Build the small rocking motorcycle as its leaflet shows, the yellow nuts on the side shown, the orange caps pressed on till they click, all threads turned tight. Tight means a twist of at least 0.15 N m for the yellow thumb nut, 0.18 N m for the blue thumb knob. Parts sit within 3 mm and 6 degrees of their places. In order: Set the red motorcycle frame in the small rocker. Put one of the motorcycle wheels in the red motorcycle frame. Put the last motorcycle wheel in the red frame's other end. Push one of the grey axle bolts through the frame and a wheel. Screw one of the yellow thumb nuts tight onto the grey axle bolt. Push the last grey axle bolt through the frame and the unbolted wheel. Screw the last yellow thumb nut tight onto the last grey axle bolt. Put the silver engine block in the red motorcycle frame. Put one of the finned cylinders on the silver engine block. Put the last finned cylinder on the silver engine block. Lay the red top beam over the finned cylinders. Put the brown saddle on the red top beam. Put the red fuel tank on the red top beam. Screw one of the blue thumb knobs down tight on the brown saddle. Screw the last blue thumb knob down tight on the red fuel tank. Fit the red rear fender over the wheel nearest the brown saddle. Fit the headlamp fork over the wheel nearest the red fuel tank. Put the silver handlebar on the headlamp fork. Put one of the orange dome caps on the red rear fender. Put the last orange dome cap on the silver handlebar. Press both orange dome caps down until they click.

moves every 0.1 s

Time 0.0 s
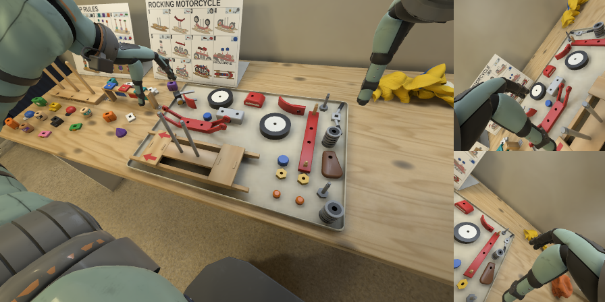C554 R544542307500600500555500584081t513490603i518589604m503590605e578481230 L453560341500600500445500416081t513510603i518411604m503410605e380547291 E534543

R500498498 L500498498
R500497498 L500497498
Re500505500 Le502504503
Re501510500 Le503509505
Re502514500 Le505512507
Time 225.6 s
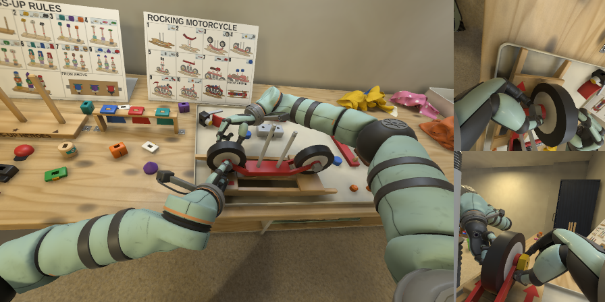C547 R512588336474563427409458496017t512518605i513559606m506537562e585553313 L512590320539493592488401498009t513476604i513447605m506463552e428585259 E475531

Rt500507500i499494500
R500498498501500498500t501508498i501493498 L500498499500500501500
R499498499501500490500t502518494i503482494m500500498 L500497499500500507500
R497498499501500480500t502519494i503481493m500500497 L499497499499500514500
R496498498501500471500t501515495i502485495 L499497499499500521500
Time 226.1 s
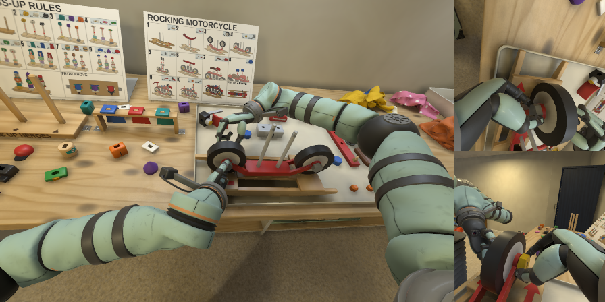C547 R512588336481566428405468496012t512522605i513556605m506537561e584549314 L512589320540496592496400498009t514476604i513447605m506463552e429582261 E475531

R495497498502500464500t502516495i503483494m500500497 L500497499499500526500e518482514
R495498498502500461500t502519494i503480493 L500496499499500527500
R495499498502499461500t503522493i504478492m500500497 L500496499499499527500
R495499498503499461500t503525491i505475490 L500496499499499528500
R495500498503500461500t503528489i505473488m500500497 L501497499498500528500
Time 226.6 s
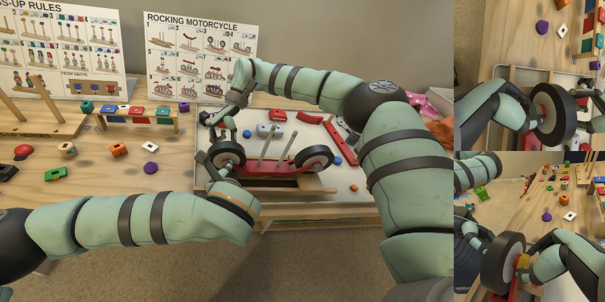C547 R511588336533563430410543496012t513522604i512556605m506537556e568537318 L512589320535519592549413499009t515476604i513447605m506463552e441571268 E475531

R496501498502500461500t503531487i506470486 L501497499498500527500
R496502498502499461500m500500498 L501496498499499527500t502469486
R497503498502498460500m500500498 L501496498499500528500e526469507
R498503498502499462500 L501497499499500526500e526456507
R498502498502499469500 L500497499499499521500e523464504
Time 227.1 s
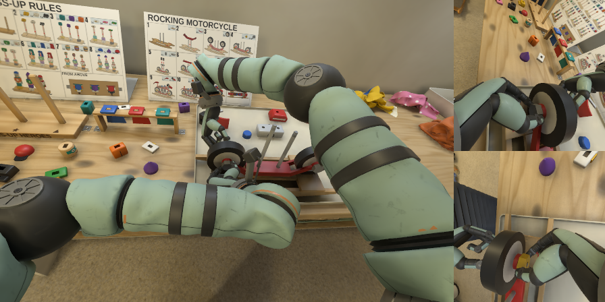C547 R511589336568525431463593498011t513522604i513555605m506537553e538535316 L512589320520536591586449501009t515476604i513447605m506463552e455555272 E475531

R498501497501499478500 L501497498499499516500e516487500
R499500497501499489500
L500497498500500502500
L500498497t501470486
hold
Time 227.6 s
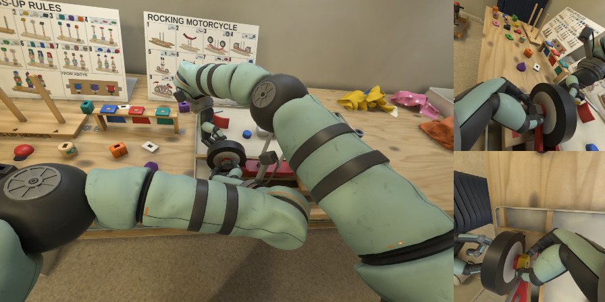C547 R510589336572512432483599499011t513522604i513555605m506537553e527538313 L512589321514539591593463502009t515476604i513446605m506463552e460551272 E475531

Rt502522492i504478491
R501499495t500507498i501493498 L499498496
R502499495t500499500i500501500 Le498496501
Rt500499500i499501500 L500499496499500499500
R502499496499499503500t500498500i500501500 L500499497499500498500
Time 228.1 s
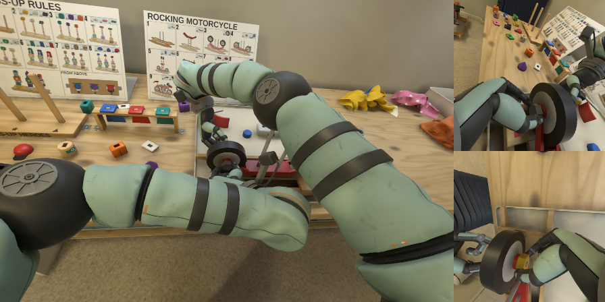C547 R511589336572512432483599499015t513520605i513558605m506537553e528537313 L512589320514540591593462502009t514476604i513446605m506463552e460549272 E475531

R502498496498499512500t500498500i500502500 L499498498500500494500e493498500
R502497497498500522500t500494500i500506500m500500502 L499498498501500489500
R503495497498501533500t500494500i500507500m500500505 L499499498501500483500
R503495497498501542500t500496500i500504500 L499500498501500479500
R503493498498501545500m499500505 L498499499501500478500t501470487
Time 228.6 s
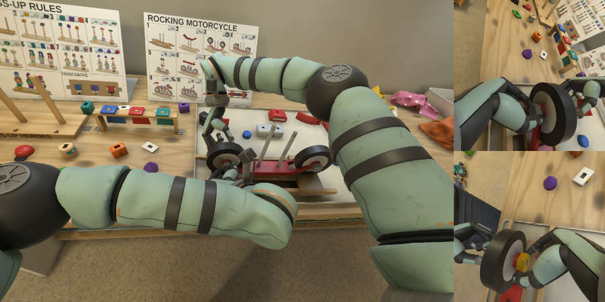C547 R511589335556547432432574495024t513514604i513564605m506537557e550534318 L512589320525533591578437502009t514476604i513446605m506463552e452552273 E475531

R503493499498502545500m499500505 L498499499501500478500
R504495499497502545500 L498499498501500478500
R505496499497501546500e545522494 L498500498501500478500
R506497499497501546500m500500501 L499500499501500478500
R506498498497501545500 L499499498501500478500
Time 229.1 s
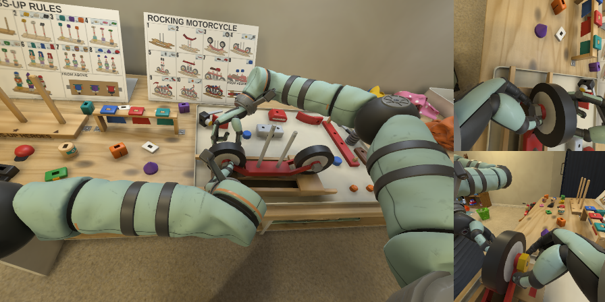C547 R512588335502570429400497494024t513514604i513564605m505537562e578543316 L512590320536518592545410501009t512476604i513446605m506463552e439561271 E475531

R505500498497501545500 L499499498501500478500
R505501499497501544500 L499500499502500479500
R504501499498501536500 L499500498502500483500
R502503497498501526500 L499499498501501487500
R500503496499501515500t497500500
